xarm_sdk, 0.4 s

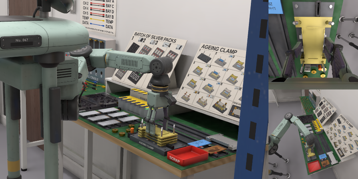R 601 -88 871, 0 0 -100, -100 3 0, 63. Base. Camera -547 -1298 1424, 63 74 -23, 77 -64 4
arm.set_servo_cartesian([601.1, -87.8, 871.2, -179.9, 0.0, -91.6])
arm.set_gripper_position(443)
base.move(0.0, 0.0, 0.0)

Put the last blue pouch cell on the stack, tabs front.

arm.set_servo_cartesian([602.2, -89.4, 888.5, -179.9, 0.1, -94.6])
arm.set_gripper_position(450)
base.move(-0.2, 0.2, 0.0)
